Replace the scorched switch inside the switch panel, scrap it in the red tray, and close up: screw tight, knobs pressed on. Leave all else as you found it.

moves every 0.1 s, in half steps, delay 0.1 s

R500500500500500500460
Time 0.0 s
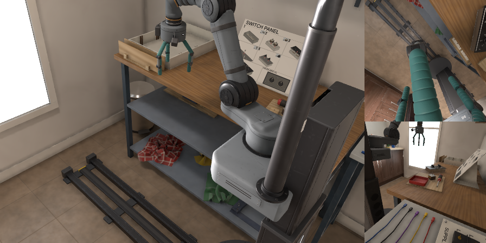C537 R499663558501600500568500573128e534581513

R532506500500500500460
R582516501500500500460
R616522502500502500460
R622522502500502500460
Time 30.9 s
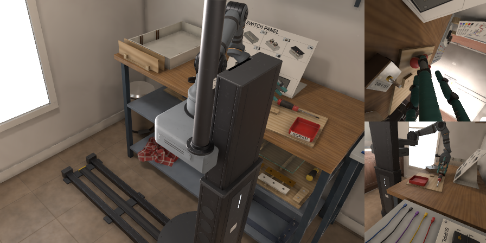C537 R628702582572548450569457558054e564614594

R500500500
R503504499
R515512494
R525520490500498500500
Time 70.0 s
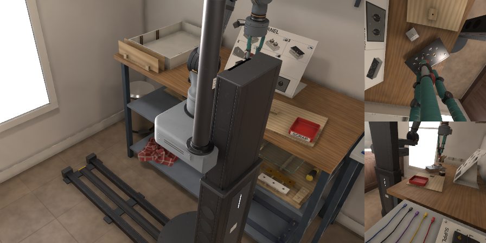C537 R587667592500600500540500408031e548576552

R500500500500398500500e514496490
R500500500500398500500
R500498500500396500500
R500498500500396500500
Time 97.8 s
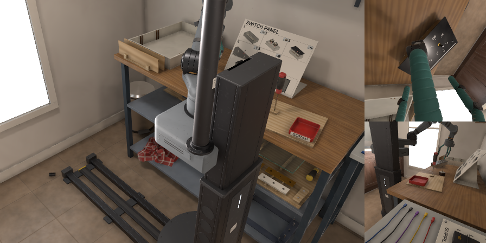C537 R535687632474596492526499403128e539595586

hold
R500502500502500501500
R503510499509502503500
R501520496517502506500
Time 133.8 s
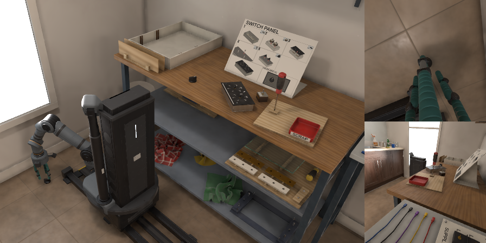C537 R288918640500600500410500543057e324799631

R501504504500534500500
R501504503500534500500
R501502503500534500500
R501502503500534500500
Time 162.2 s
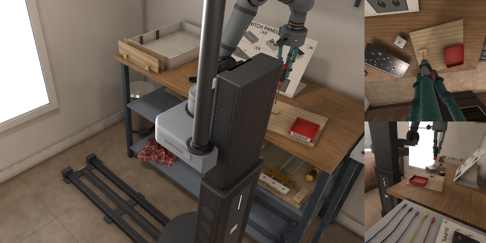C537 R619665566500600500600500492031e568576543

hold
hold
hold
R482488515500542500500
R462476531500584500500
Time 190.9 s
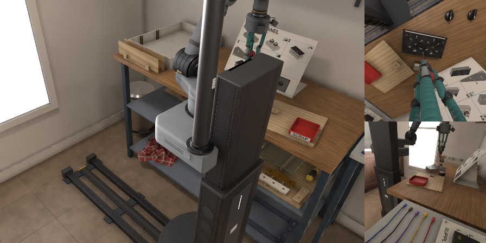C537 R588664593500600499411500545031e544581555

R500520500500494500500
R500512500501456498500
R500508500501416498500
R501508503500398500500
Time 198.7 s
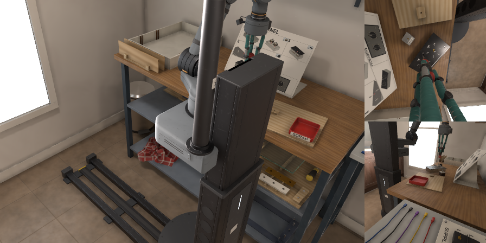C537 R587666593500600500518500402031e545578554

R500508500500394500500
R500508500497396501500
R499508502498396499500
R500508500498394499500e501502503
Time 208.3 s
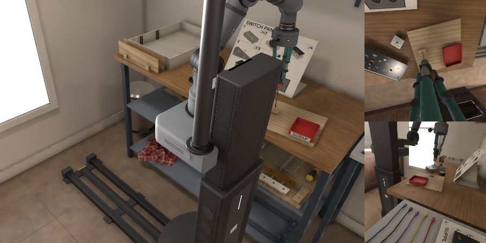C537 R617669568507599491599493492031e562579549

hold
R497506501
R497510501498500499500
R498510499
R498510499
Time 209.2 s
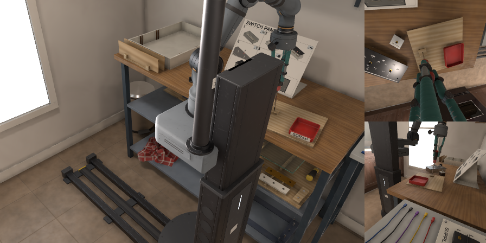C537 R616672568507599491599492492031e562580550

R503512499
R503516497502500501500
R510516491505500504500
R513518486510500508500
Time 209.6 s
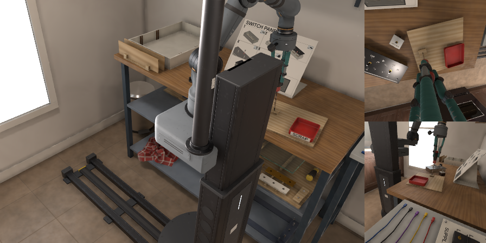C537 R616673568507599491599492492031e563580550

R517520482511500510500
R515522486509500510500
R509522493
R503522499500502500500
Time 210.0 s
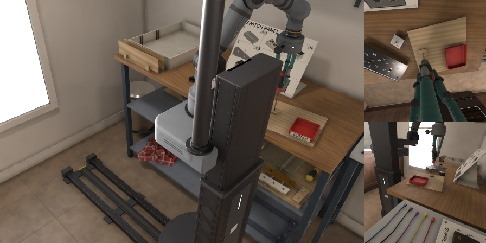C537 R619673565500600499600500493031e568580546

hold
hold
R497510508495500496500
R490500516490500492500
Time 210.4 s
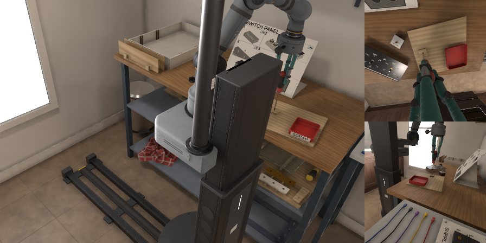C537 R619673565500600499600500492031e567580546

R487488519487498489500
R486478516491498490500
R490482509496500494500
hold
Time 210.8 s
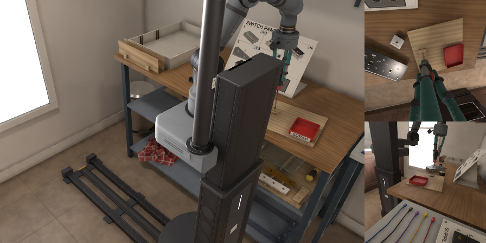C537 R616670568507599492599492493031e561579549

hold
R500500500499500502500
hold
hold
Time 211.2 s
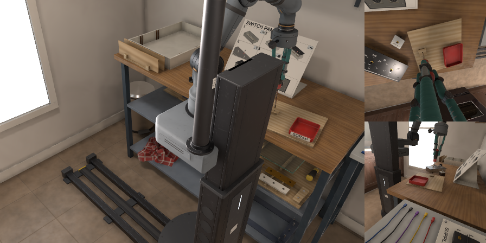C537 R616670568507599491599492492031e561579549

R503502499
R503506499
R502506501
R500506500
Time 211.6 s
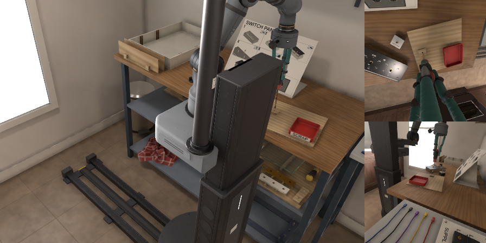C537 R617670568507599491599493493031e562579549

R500510500
R500512500
R500512500
R500512500
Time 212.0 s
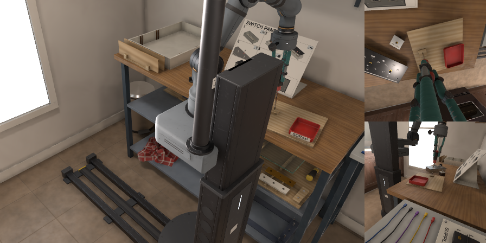C537 R617673568507599491599493492031e563579550

R501510498
R501508496
R508506490503500503500
R512504485506500506500
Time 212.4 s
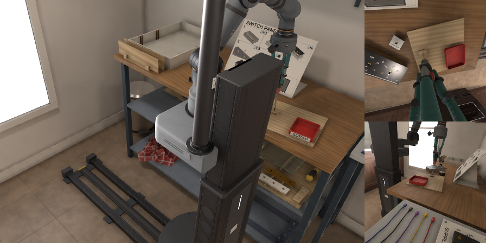C537 R617675568507599492599493493031e563580550

R515504482509502510500
R514504484507500509500
R508502490502500505500
hold
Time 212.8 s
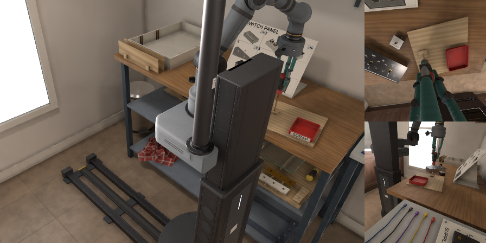C537 R620675565499600500600501492031e569580546

hold
hold
R501500498500500500519
hold
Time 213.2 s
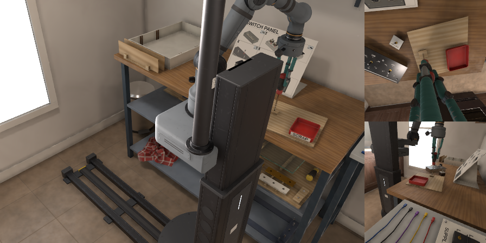C537 R620675565500600500600500492031e569580546

hold
hold
hold
hold
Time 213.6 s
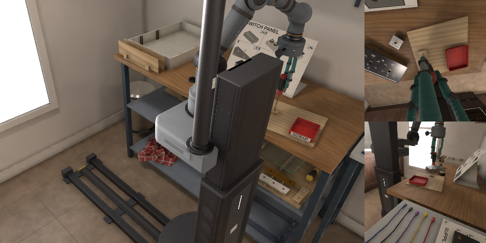C537 R620675565500600500600500492050e569580546

R500494500500500500520
R500462500
R499430504
R484428516
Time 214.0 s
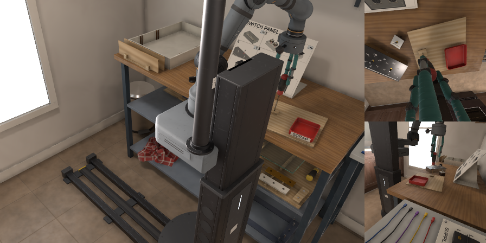C537 R620670565500600500600500492059e568579546

R468446531500500500540
R447476556497508501540
R431504571496520505540
R427532572493540508540
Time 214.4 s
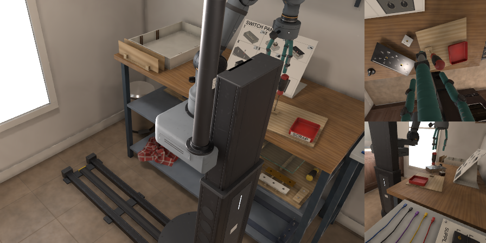C537 R611661573500600499599500487085e561577547

R434554564490562509539
R440566558490574511500
R443568556489580513500
R443570556487582513500
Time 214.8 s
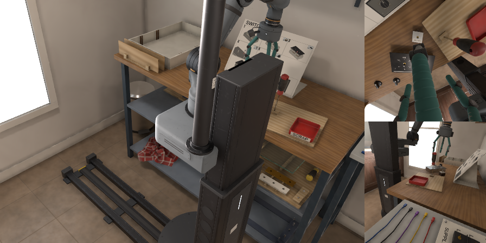C537 R596673587490599493582504442120e559581557

R443570556487582513500e508548545
R444570553490578511500
R450570548492570510500
R470568532496546507500
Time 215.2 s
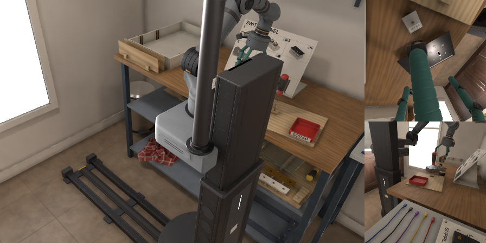C537 R582690600475596493528500404128e562594569

R486564516499524502500
R496540505502510501500
hold
hold
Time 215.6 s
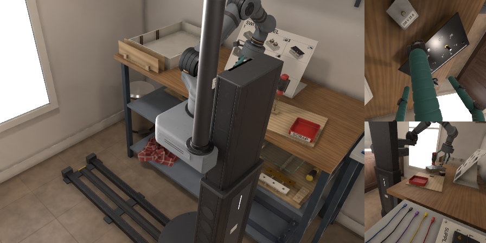C537 R580699603472596495517499401128e564599572

hold
R496518499
R492536497
R488544498
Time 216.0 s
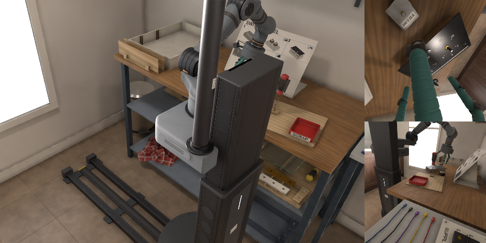C537 R580702602473596495517500401128e564599572

R488542498
R489536496501500498500
R488528498501498496500
R490518499501500492500
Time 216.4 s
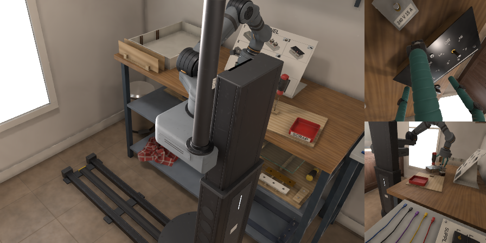C537 R577710602473596495517500401128e564603573

R492508499501500490500
R496502499502500488500
R498502499501500490500
R500500500500500494500
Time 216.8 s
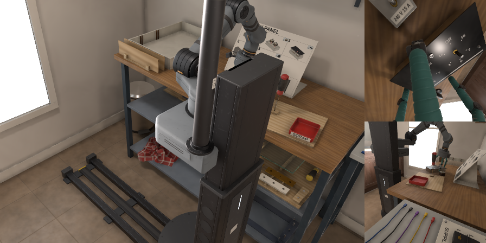C537 R576713602481598497518500402128e558602572

R500500500501500498490
hold
hold
hold
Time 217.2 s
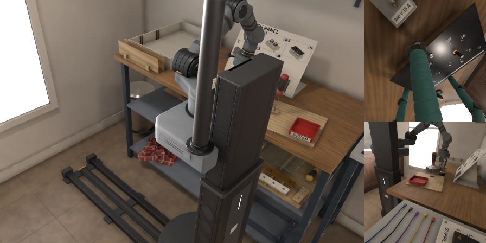C537 R576713602482598497518500402127e558602572

hold
hold
hold
R498492499
R498484499
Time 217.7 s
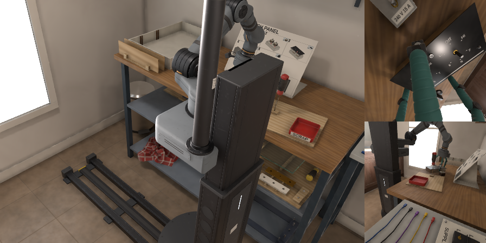C537 R576712602482598497518500402126e558602572

R498478499
R498478499
R498486499
hold
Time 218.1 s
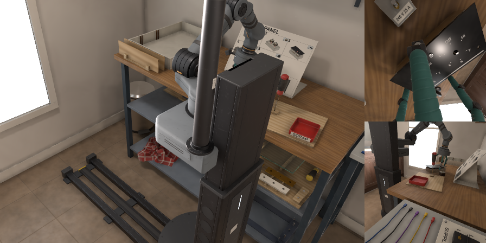C537 R576708602482598497518501402126e557599571

hold
R500474500
R497450501
R489446507
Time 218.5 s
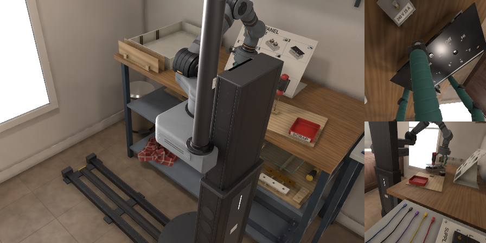C537 R576705602482598497518500402126e556598570

R476460515498496499500
R452478530498492499500
R430494544500490500500
R422500547500490500500
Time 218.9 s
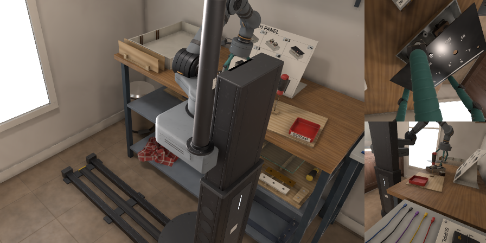C537 R568697606483598496521500402126e550594570

R422500547500490500500
R424498548502490501500
R422498547502488501500
R420498547502488501500
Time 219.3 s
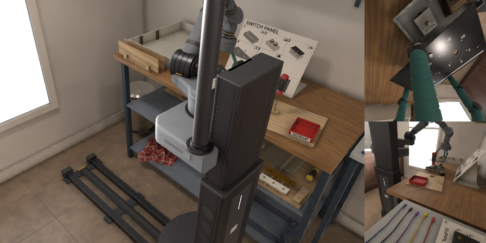C537 R551697617483598495529500404126e540595576

R422500547503490499500
R427502545500490500500
R431506542500490500500
R446518534502492501500
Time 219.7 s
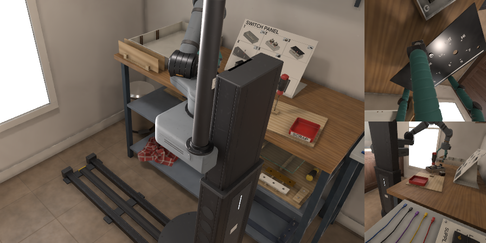C537 R534698627484599493537500407126e530598581

R462532523
R479546512502498501500
R492554506
R499556502
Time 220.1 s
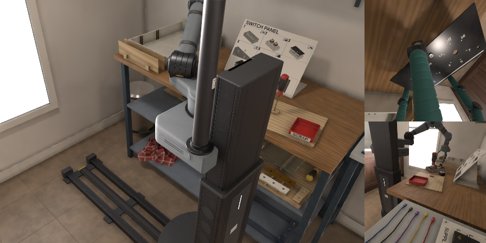C537 R526706631484599494540500408126e526603586

R501550498
R501536498
R501522498
hold
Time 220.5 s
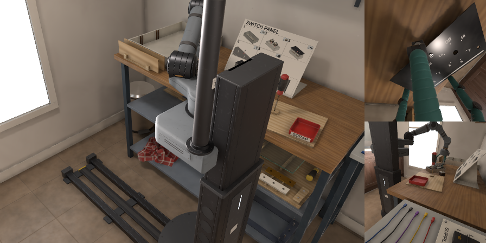C537 R526716631484599494540501408126e526609589

R503506499500500500510
hold
R500506500
hold
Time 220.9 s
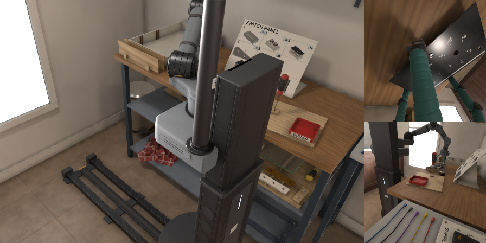C537 R526717631484599494540500408128e526610590

hold
hold
hold
R500498500497500508500
R500494500494500513500
